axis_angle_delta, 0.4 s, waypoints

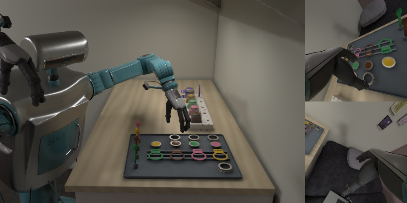R 445 -314 360, 0 0 -100, 100 0 0, 96, tips 15 -12 123, 21 106 124, 4 106 125. L 577 244 82, 1 0 -100, -89 45 -1, 83, tips 15 2 124, 24 -96 126, 7 -96 125. Base. Camera 984 -692 566, -45 82 -36, 88 48 0

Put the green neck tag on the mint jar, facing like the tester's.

right position: 0.0 0.0 0.0
left position: -1.8 -13.7 -3.1; rotation: -0.02 -0.02 -1.00 22.8; gripper: 8.3; thumb: 0.0 0.0 0.0; index: 0.0 -0.1 0.0; middle: 0.0 0.0 0.0
